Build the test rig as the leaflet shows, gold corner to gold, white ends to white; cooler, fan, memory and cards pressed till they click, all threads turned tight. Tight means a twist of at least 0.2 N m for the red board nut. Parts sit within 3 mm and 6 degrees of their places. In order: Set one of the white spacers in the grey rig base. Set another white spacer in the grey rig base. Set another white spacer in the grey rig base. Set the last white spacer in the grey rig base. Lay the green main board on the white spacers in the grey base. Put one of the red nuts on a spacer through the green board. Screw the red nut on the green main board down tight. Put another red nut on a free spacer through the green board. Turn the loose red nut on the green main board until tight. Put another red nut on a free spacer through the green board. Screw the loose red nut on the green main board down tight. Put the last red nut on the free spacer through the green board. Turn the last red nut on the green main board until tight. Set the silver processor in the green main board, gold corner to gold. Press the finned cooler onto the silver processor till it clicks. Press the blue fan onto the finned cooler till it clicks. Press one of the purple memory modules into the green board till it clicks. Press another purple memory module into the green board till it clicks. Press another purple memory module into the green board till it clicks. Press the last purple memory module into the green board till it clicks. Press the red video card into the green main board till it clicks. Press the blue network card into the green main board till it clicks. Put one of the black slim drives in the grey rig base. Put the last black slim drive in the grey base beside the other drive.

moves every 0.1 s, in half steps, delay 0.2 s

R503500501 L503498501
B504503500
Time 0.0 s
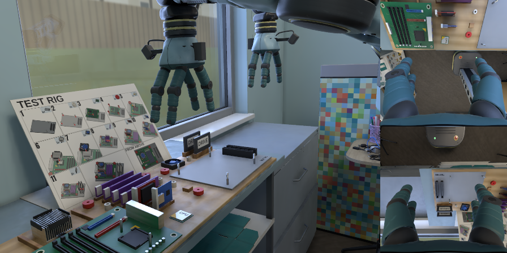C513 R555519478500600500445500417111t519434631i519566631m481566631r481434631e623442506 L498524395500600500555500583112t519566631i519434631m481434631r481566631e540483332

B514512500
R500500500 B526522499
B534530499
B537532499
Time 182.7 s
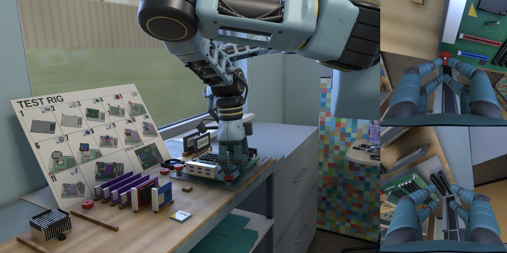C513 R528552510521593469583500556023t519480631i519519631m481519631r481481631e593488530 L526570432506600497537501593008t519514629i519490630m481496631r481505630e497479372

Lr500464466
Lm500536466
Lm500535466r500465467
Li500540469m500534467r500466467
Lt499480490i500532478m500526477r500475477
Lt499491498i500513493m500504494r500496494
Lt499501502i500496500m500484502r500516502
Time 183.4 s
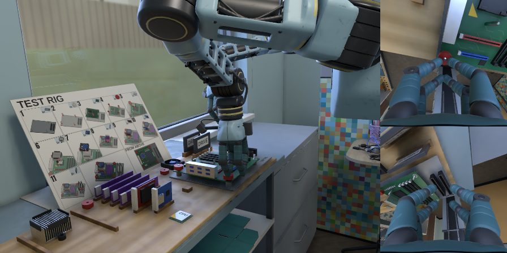C513 R528552510521593469583500556023t519480631i519519631m481519631r481481631e593488530 L526570432506600496537501593008t519514629i519490630m481495628r481505628e497479372

Lt499503502i500493501m500480504r500519504
Lt500504502i500492501m500483504
Lt500505502m500491502r500509502
Li500497501m500498501r500502501
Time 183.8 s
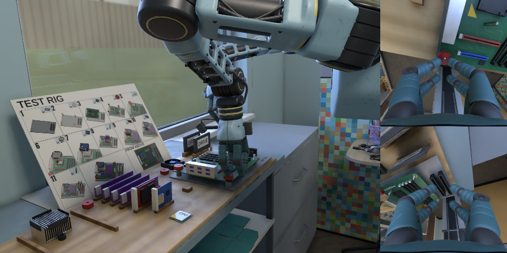C513 R528552510521593469583500556023t519480631i519519631m481519631r481481631e593488530 L526570432506600497537501593012t518514630i519486631m481480631r481520630e497479372

Lt500505501i500499500m500502500r500498500
L502502499t500505501r500497500
Li500501500m500503500r500497500
R506500504 L502494499500502500500t500503501
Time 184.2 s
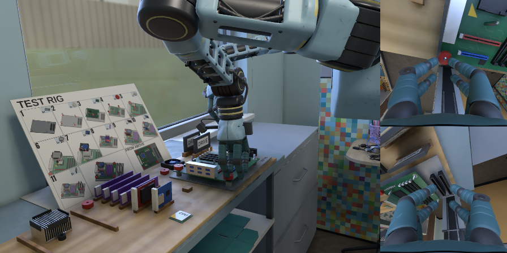C513 R528552510521593469583500556023t519480631i519519631m481519631r481481631e593488530 L526570432506600497537501593018t519517631i519483631m481479631r481521631e497479372

R514500514 L501476497m500502500r500498500
R526502532 L489458494497504499500t500508500i500492500m500494500r500506500
R543500558 L463444489497516497500t500506500i500492500m500494500
R557500580 L433444485495532493500t500504499
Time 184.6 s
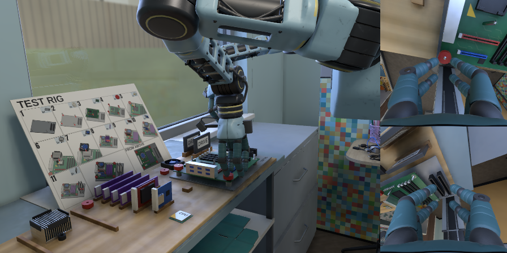C513 R530552512521593469583500556023t519480631i519519631m481519631r481481631e595488531 L526567432506600496538501592022t519521632i519482631m481480631r481520631e497478371

R565500594 L405460479494546492500t500500499
R568500602 L385478474494556490500r500501500
R571498603 L373492470492560490500m500501500r500499500
R571498603 L370498469492562490500m500501500r500499500
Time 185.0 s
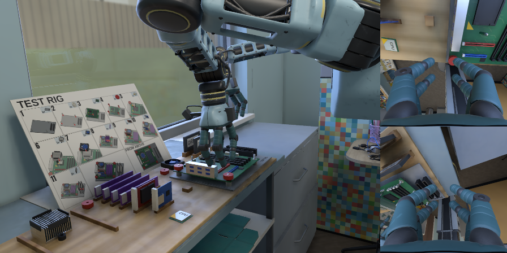C513 R540552527520593469583501556023t519480631i519519631m481519631r481481631e604489536 L512560429509599492558501582033t519525631i519476631m481475631r481525631e498478363

R570498601 L370500469491564493500
R563498589 L370500469489564494500e495508519
R550498568 L370500469489564494500e494504533
R534498544 L370500469488564496500e493508540
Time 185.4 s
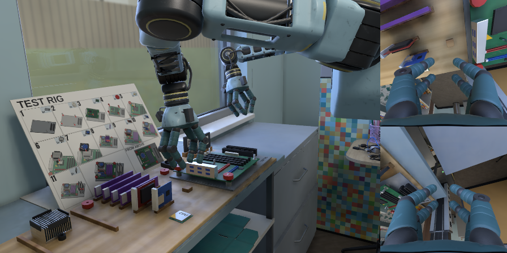C513 R551552544520593468583501556023t519480631i519519631m481519631r481481631e612490538 L490560424511598484583501556033t519525631i519475631m481476631r481525631e498480362

L370500469488564496500e492512544
R508498508 L370500469487564499500
L370500469487564499500
L370502469486564502500
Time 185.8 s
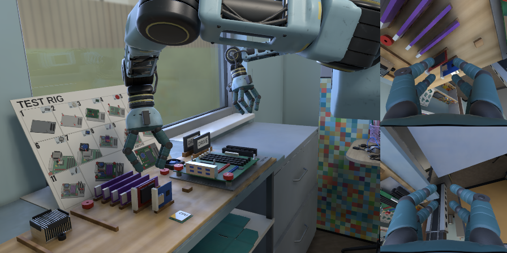C513 R555552549521593469583500556023t519480631i519519631m481519631r481481631e615490539 L469560420506596474597500523033t519525631i519475631m481476631r481525631e497482368

L371502471486564504500
L378512473486562504500
L390532474489556505500
L415548479491546504500
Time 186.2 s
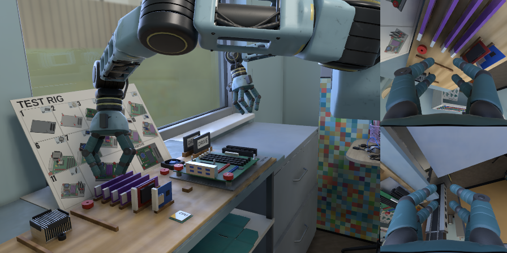C513 R555552549521593469583500556023t519480631i519519631m481519631r481481631e615490539 L447560415496594467599500488033t519525631i519475631m481476631r481525631e496485376

L447552487
L475544493
L492528497e499528509
Re490492498
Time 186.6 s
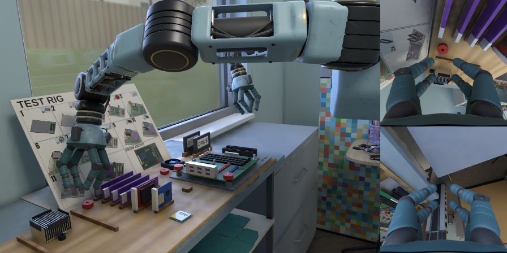C513 R555552549521593469583500556023t519480631i519519631m481519631r481481631e615490539 L436568412489593464595499469033t519525631i519475631m481476631r481525631e496492382

hold
hold
hold
hold
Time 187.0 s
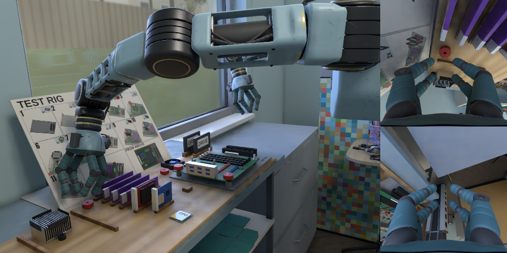C513 R555552549521593469583500556023t519480631i519519631m481519631r481481631e614489539 L435569412488593464595500469033t519525631i519475631m481476631r481525631e496494382

L503506497501506502500
L504516494500512500500
L502528490500518500500
L501536491500518500500
L501536493500514500500
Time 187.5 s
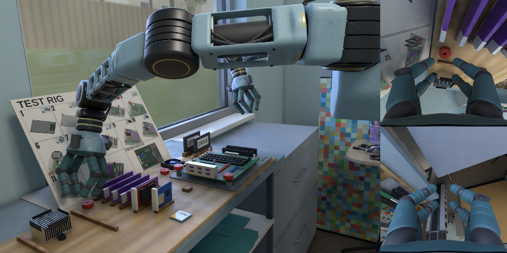C513 R555552549521593469583500556023t519480631i519519631m481519631r481481631e614489539 L435571412486593465594500465033t519525631i519475631m481476631r481525631e496495381

L501528497
R502500499 L503518497
hold
hold
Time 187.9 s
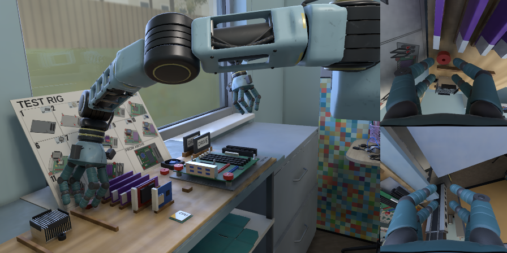C513 R555552549521593469583500556023t519480631i519519631m481519631r481481631e614489539 L435577411484593466591500458033t519525631i519475631m481476631r481525631e496497381

Lt500496500i500505500m500505500r500495500
L502500499
Lt500496500m500505500r500495500
Lt500496500i500506500m500503500r500496500
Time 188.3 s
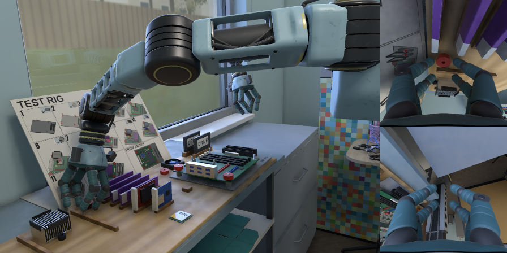C513 R555552550521593469583500556023t519480631i519519631m481519631r481481631e614489539 L435577411484593466591501458031t519523631i519475631m481477631r481523631e495497380

Lt500497499i500507498m500505498r500495498
Lt500494498i500513496m500510497r500490497
Lt500493498i500515495m500512496r500488496
Li500512496r500491497
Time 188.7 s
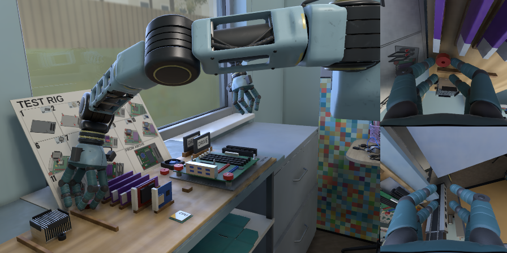C513 R555552550521593469583500556023t519480631i519519631m481519631r481481631e614489539 L435577411484593466591501458024t519519630i519479631m481482631r481517630e496497381

Lt500496499i500507498m500502499r500498499
Lt500498500i500504500m500496502r500505502
Li500504499
Lr500504502
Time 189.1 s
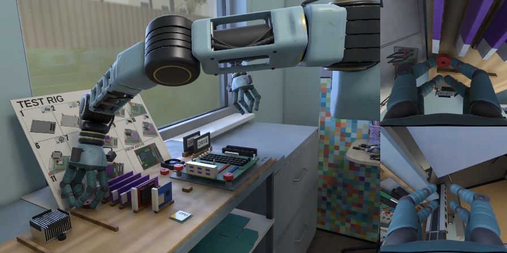C513 R555552550521593469583500556023t519480631i519519631m481519631r481481631e614489539 L435577411484593466591500458021t519518630i519481631m481492628r481509627e496497381

hold
L501492497
L501476497
L504448500500498500500i500504499
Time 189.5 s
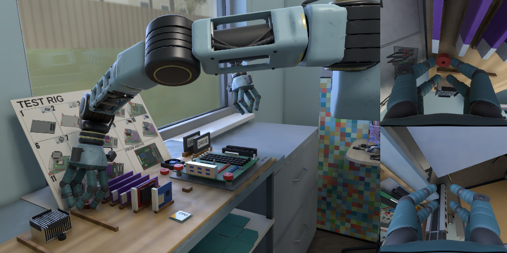C513 R555552550521593469583500556023t519480631i519519631m481519631r481481631e614489539 L435577411484593466591500458022t519518631i519480631m481487630r481513630e496497381

L512418504500492500500
L533410517500474500500
L564426534500446500500
L591454551500422500500
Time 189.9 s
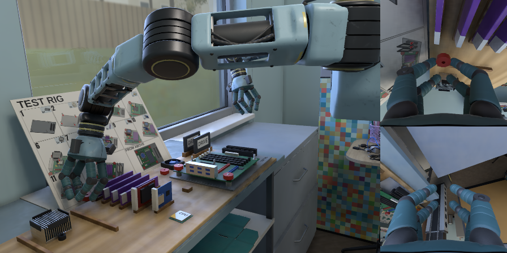C513 R555552549521593469583500556023t519480631i519519631m481519631r481481631e614489539 L437567412485593465593501462022t519518631i519480631m481487630r481513630e495491378

L609478563500408500500
L615490567499402498500
L617496568499400498500t500498499r500501500e505502537
L618498566499398498500i500503499m500499500
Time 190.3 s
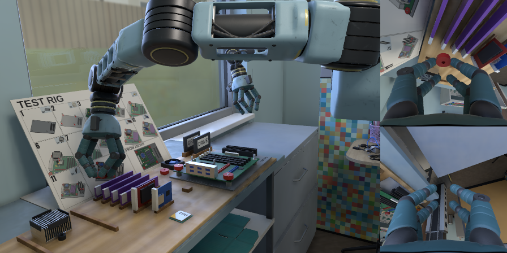C513 R555552550521593469583500556023t519480631i519519631m481519631r481481631e614489539 L453561421502593463600501508022t519518631i519480631m481487630r481513630e496489382

L621500567499398498500
L620500565499398498500t500496499i500506499m500502499r500497499
L620500565499398498500t500493498i500510497m500506498r500494498
L619500563501398497500i500511497r500493498
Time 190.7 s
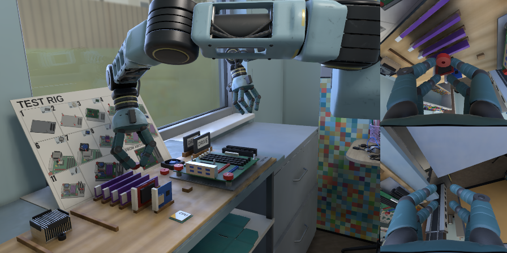C513 R555552550521593469583500556023t519480631i519519631m481519631r481481631e614488539 L470561431519593468584501555022t519518630i519480631m481487630r481514630e496489384

L619500563501396497500t500492498i500512497m500506498r500494498e498496479
L620498565501396497500t500494498i500510497m500502499r500498499e499490477
L622498564501396497500t500496499i500507498m500498501r500502501e499488481
L622498564501398497500t500497499i500506498m500496501r500504501e499488483
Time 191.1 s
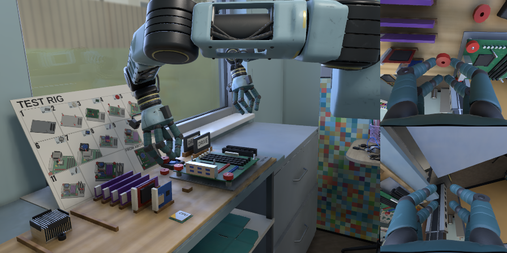C513 R555552550521593469583500556023t519480631i519519631m481519631r481481631e614488539 L489561443533593484540501591020t519517630i519480631m481492628r481508628e496488381

L622498564501398497500t500498500i500505499m500495502r500505502e501484487
L622498564501398497500i500504499r500505502e503478497
L624498563501398497500m500497501e506468508
L625498565503398497500t500498499i500503499m500497501r500503501e510460530
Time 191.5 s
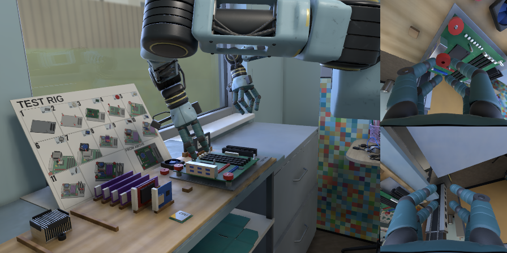C513 R555552550521593469583500556023t519480631i519519631m481519631r481481631e614488539 L509561454536593505484501599022t519518631i519480631m481489629r481511629e496484379

L625498565503398497500e520442552
L625500565504398498500t500499499e536424582
L623502562504400498500t500499500e559410610
L608506552503414497500t500498500i500504499m500501500e571416613
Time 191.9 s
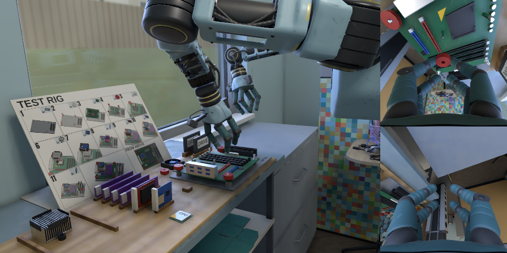C513 R555552550521593469583500556023t519480631i519519631m481519631r481481631e614488539 L531561467525593526427500569022t519518631i519480631m481486630r481515630e499475386

L583510537503436497500t500494498i500509497m500505498r500495498
L552512522503460497500m500506498r500494498
L527508508501480497500t500495499i500507498m500503499r500496499
Lt500497499i500506498m500499500r500500501
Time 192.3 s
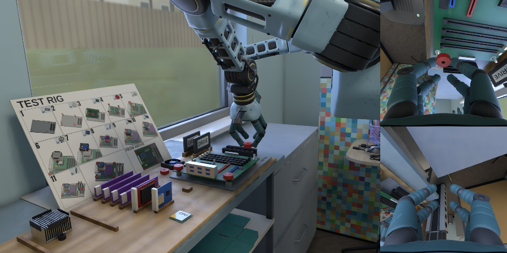C513 R555552550521593469583500556023t519480631i519519631m481519631r481481631e614488539 L544562474513593534407500536021t519518631i519480631m481488630r481513630e510463403

L504502498t500498500i500505499m500497501r500503501
Li500504499m500497501
Li500503499m500497501r500503500
Lt500498500i500503500r500503501
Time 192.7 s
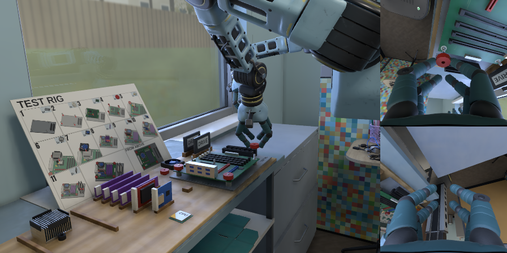C513 R555552550521593469583500556023t519480631i519519631m481519631r481481631e614488539 L546563475512593535405501531022t519518631i519480631m481489629r481512630e511463404

L502502499m500498501
L502506499
L502510499t500499499
L502512499501498502500i500503499
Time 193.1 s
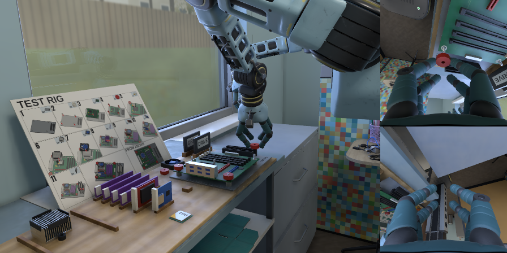C513 R555552550521593469583500556023t519480631i519519631m481519631r481481631e614488539 L546563476512593535405501531022t519518631i519480632m481486630r481515631e511463405

L502512499
L502512499
L502512499m500499500
L499514498
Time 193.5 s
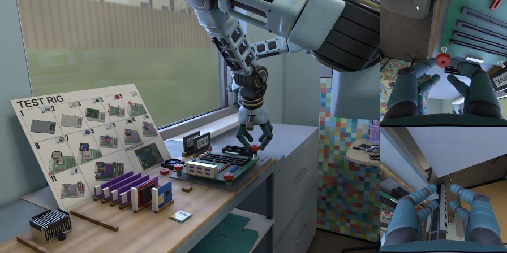C513 R555552550521593469583500556023t519480631i519519631m481519631r481481631e614488539 L547565476511593536405500530022t519519631i519480632m481486631r481515631e512464406

L499514498
L501514497
L501512497
L501512497t500498500i500503499m500501500
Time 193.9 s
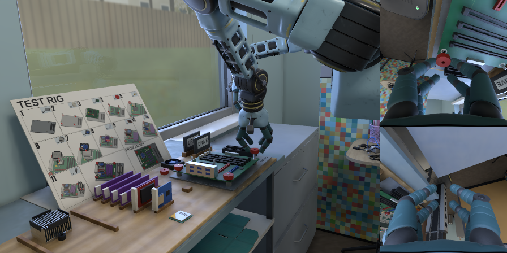C513 R555552550521593469583500556023t519480631i519519631m481519631r481481631e614488539 L546568476511593536405500530022t519519631i519480632m481485631r481515631e512465408

L501512497t500497500r500499500
L501510497
Lt500498499
L501504497
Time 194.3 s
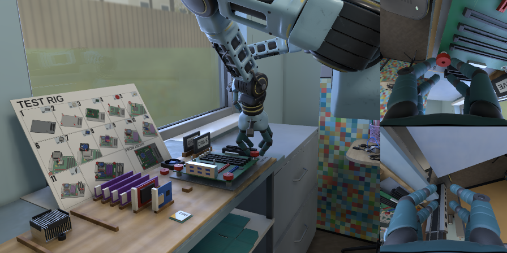C513 R555552550521593469583500556023t519480631i519519631m481519631r481481631e614488539 L546570476511593536405500530022t519518631i519480631m481486631r481515631e512466409

Lr500501500
hold
hold
Lm500499500
Lt500499500i500502500
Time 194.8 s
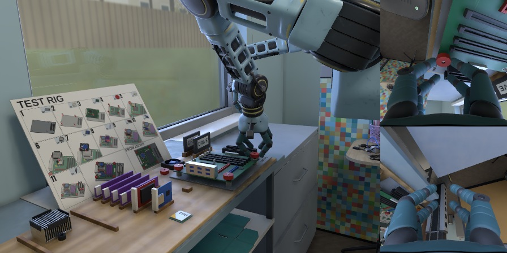C513 R555552550521593469583500556023t519480631i519519631m481519631r481481631e614488539 L546570476511593536405500530023t519519631i519480632m481485631r481515631e512466409

Li500501500m500499500
Lt500501500i500499500r500501500
Lt500503500i500497500m500497500r500503500
Lt500504500i500496500m500496500r500505500
Lr500504500
Li500499500m500494500r500505500
Lr500504500
hold
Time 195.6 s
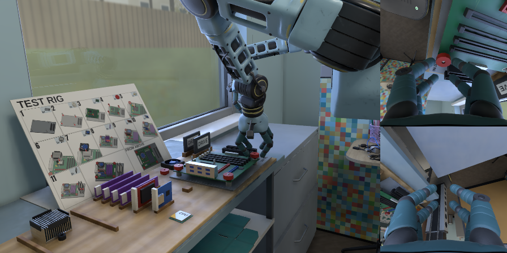C513 R555552550521593469583500556023t519480631i519519631m481519631r481481631e614488539 L546571476511593536405500530030t519523631i519476632m481481631r481520631e512467409

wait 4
L500498496
hold
hold
L500500496
hold
hold
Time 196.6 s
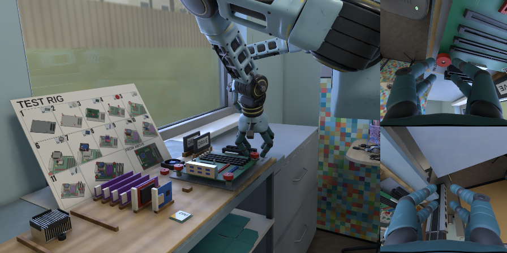C513 R555552550521593469583500556023t519480631i519519631m481519631r481481631e614488539 L546570476511593536405500530030t519523631i519477632m481477631r481523631e512466409

hold
L501482497
L501466497498500501500t500495500i500506499m500505500r500496500
L500464500487500505500m500509500
L501472502473500509500m500504500r500496500
L503486503462500512500t500495500i500505500m500504500r500496500
